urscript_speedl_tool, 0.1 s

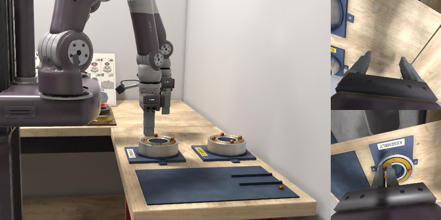R -40 302 1190, 1 100 0, -19 0 98, 11. L -6 283 1466, 1 100 0, -38 0 93, 81. Base. Camera 390, 1 19 98, 100 -4 0

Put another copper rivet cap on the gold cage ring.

speedl(in_tool([0.021, 0.065, 0.012, 0.02, 0.00, 0.00]), a=5) # right
rq_move(255) # right
speedl(in_tool([-0.002, 0.003, 0.001, 0.00, 0.00, 0.00]), a=5) # left
rq_move(36) # left
set_base([0.000, 0.000, 0.00])
